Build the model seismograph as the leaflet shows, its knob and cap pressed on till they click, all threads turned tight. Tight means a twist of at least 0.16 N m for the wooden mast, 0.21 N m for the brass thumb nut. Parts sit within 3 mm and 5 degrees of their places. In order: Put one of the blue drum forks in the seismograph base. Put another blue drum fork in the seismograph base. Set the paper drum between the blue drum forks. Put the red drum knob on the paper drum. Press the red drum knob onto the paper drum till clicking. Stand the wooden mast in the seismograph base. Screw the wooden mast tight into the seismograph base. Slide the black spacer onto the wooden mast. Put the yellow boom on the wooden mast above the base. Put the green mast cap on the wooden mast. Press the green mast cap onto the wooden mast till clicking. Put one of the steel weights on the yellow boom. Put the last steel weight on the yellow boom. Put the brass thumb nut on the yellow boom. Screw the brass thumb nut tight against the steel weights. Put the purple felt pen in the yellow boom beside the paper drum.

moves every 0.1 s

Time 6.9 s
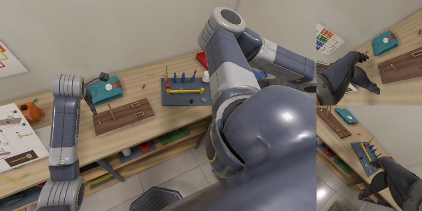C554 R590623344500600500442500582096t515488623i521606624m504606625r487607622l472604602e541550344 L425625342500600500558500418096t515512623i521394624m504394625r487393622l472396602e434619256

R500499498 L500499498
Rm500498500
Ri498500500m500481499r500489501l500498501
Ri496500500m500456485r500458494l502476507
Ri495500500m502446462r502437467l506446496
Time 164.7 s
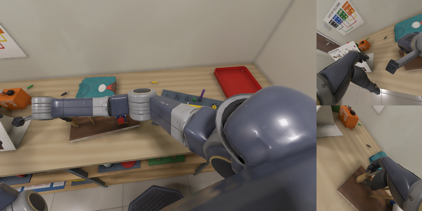C553 R395638338500600503450498587019t515531625i524565625m506564626r489543556l478542551e488588319 L368601303500600500557500418096t515512623i521394624m504394625r487393622l472396602e413610246

R501503499
R501502499
R502502500
R502502500
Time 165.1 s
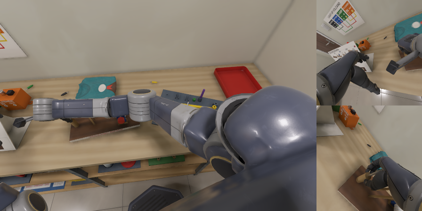C553 R395640338500600503450498587019t515531625i524565625m506564626r489543556l478542551e488589318 L368601303500600500557500418096t515512623i521394624m504394625r487393622l472396602e413610246

R502502500
R501503499
R501503499
hold
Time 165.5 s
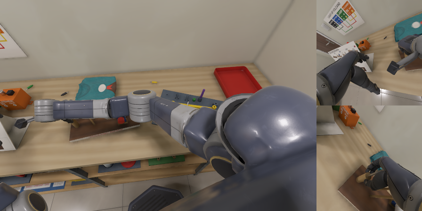C553 R395641338500600503450498587019t514530625i524564625m506564626r489543556l478542551e488589318 L368601303500600500557500418096t515512623i521394624m504394625r487393622l472396602e413610246

R501499500
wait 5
Rt501508498i500497499m500496499
Rt500501500i500499500m500499500
Rt500499500i500501500m500501500
Rt500498500i500503500m500503500
Rt500497500i500504500m500504500
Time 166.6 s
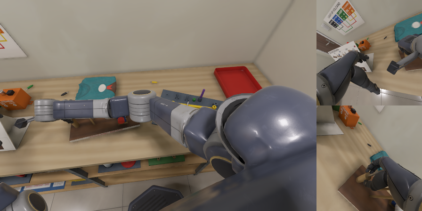C553 R395641338500600503450498587024t514528625i524567625m506566626r489543556l478542551e488589318 L368601303500600500557500418096t515512623i521394624m504394625r487393622l472396602e413610246

Rt500493499i500507500m500507499r500499502l500499501
Rt501489499i500510500m500510499r500498504l501498503
Rt501492500i500507500m500508500r500498507l501498506
Rr500500504l500499503
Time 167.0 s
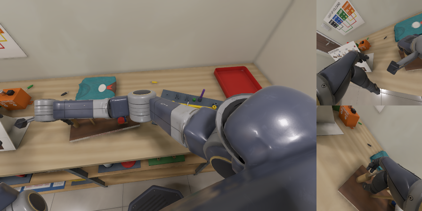C553 R395641338500600503450498587043t515518624i524576625m506576625r490541561l478540556e488589318 L368601303500600500557500418096t515512623i521394624m504394625r487393622l472396602e413610246

Rt500499500r500500503l500500502
Rr500500502l500500502
hold
R503499500r500500502
R507499502l501500501
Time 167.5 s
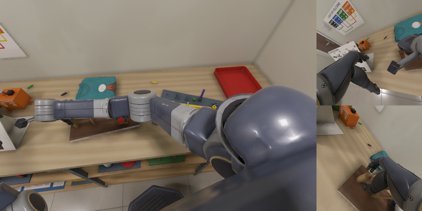C553 R395641338500600503450498587044t515517624i524576625m506576626r490541564l478540558e488589318 L368602303500600500557500418096t515512623i521394624m504394625r487393622l472396602e413610246

R508499503
Rr500499501
Rl500499501
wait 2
R502499500t500499500i499501500
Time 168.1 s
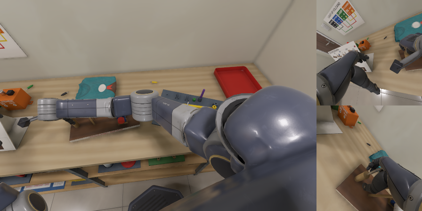C553 R397641339500600503450498587044t515517624i524576625m506576626r490540566l478539559e490590319 L368601303500600500557500418096t515512623i521394624m504394625r487393622l472396602e413610246

Rt500494501i498508502m500492497
Rt500484501i496518501m499474480
Rt500477500i495521500m500471464
Rt500478498i494520497m501479461
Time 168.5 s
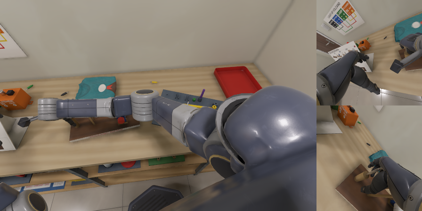C553 R397641339500600503450498587056t515502626i520595627m505551604r490540566l478539559e490590319 L368601303500600500557500418096t515512623i521394624m504394625r487393622l472396602e413610246

Rt500486497i495511497m501493471
Rm500497488
Rm500500494
hold
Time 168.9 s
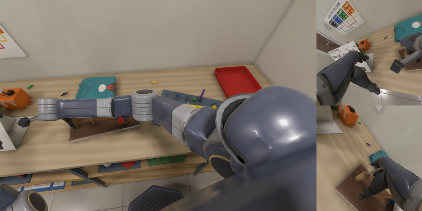C553 R397641339500600503450498587071t515488623i515605624m506543576r490540566l478539559e490590319 L368601303500600500557500418096t515512623i521394624m504394625r487393622l472396602e413610246

Rt500508502i500497501
R499500499498500502500t500517502i500489502
R497500499496500504500t500516501i500488501
R498499499496500505500t500511500i500491500
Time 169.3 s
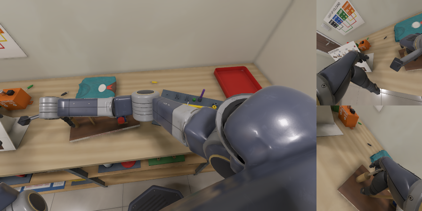C553 R396641339497600499450499587049t515504625i515592627m506544575r490540566l478539559e490591319 L368601303500600500557500418096t515512623i521394624m504394625r487393622l472396602e413610246

R498499498497500504500t500510500i500495499
R499499499498500502500t500513500i500492499
Rt500512500i500490500
Rt500503500i500490500
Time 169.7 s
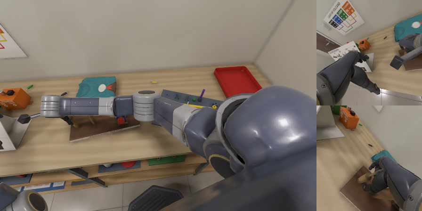C553 R395641338494600497450500587031t515517625i515582626m506544575r490540566l478539559e491591320 L368601303500600500557500418096t515512623i521394624m504394625r487393622l472396602e413610246

Rt500501500
Rt500502500i500495500
Ri500494500
Rt500504500i500494500
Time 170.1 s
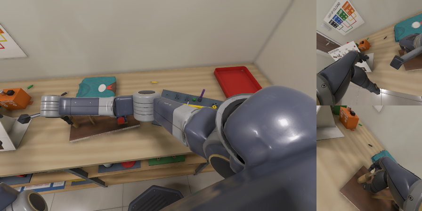C553 R395641338494600497450500587025t515519625i515575626m506544574r490540566l478539559e491591320 L368601303500600500557500418096t515512623i521394624m504394625r487393622l472396602e413610246

Rt500505500i500494500
Ri500493500
Rt500505500i500493500
Rt500505500i500493500
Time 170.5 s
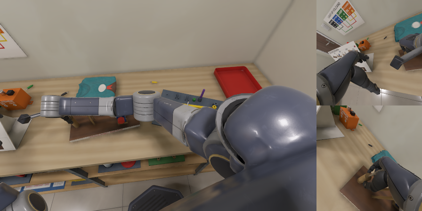C553 R395641338494600497450500587016t515524625i515567626m506544574r490540566l478539559e491591320 L368601303500600500557500418096t515512623i521394624m504394625r487393622l472396602e413610246

Rt500505500i500493500
Rt500506500i500493500
Rt500502499i500495499
R502500499t501507498i501492497m500500498r500500499l501500499
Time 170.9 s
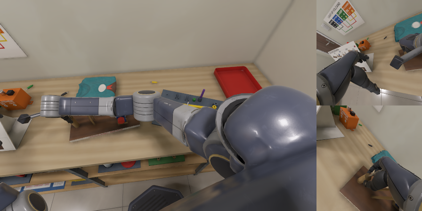C553 R395641338494600497450500587012t515527625i515564627m506544574r490540566l478539559e491591320 L368601303500600500557500418096t515512623i521394624m504394625r487393622l472396602e413610246

Rt501510497i502489496m500500497r500500497l501501497
Rm500500497
Rt501509498m500500497r500500497l501500497
Rm500500497r500500497l501500498
